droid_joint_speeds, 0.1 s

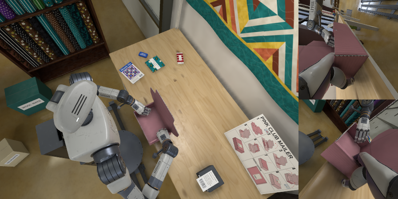R joints 2 38 -29 113 64 -64 -67, 376 -135 820, 19 6 -98, -6 100 5, 39, tips 15 16 124, 21 72 125, 4 68 125, -13 70 121, -28 74 110. L joints -20 34 -28 123 31 -33 -67, 360 105 822, 64 -1 -77, -7 99 -8, 30, tips 15 -23 124, 21 -68 126, 4 -68 125, -12 -68 122, -28 -74 110. Torso joints 780. Base. Camera 217 -314 2021, 15 37 -92, 90 -43 -2

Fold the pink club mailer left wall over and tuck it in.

[-0.10, 0.09, 0.13, 0.00, 0.22, 0.13, -0.19, 0.64, 0.000, 0.000, 0.000, 0.000, -0.013, -0.001, 0.000, -0.017, 0.000, 0.000, -0.013, 0.000, 0.000, -0.013, 0.000, 0.02, 0.03, 0.02, 0.07, 0.02, -0.12, 0.06, 0.78, 0.000, -0.010, 0.000, 0.000, 0.018, 0.000, 0.000, 0.017, 0.000, 0.000, 0.017, 0.000, 0.000, 0.015, 0.000, 0.002, 0.000, 0.000, 0.00]
